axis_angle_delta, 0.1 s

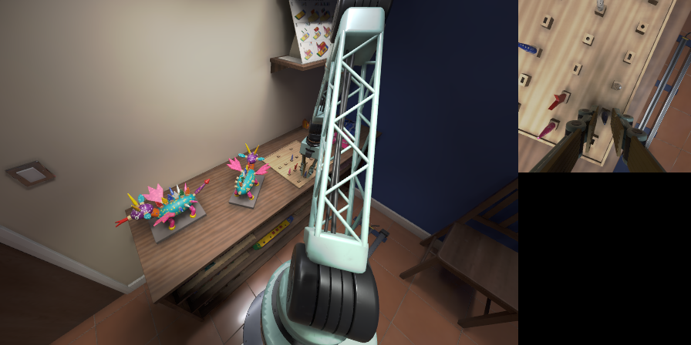R 477 -577 47, 0 0 -100, -96 -29 0, 26. Camera 44 159 832, 56 -45 -70, -63 -78 0

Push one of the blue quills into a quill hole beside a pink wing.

position: -0.1 0.1 0.1; rotation: -0.81 -0.58 -0.05 0.1; gripper: 0.0
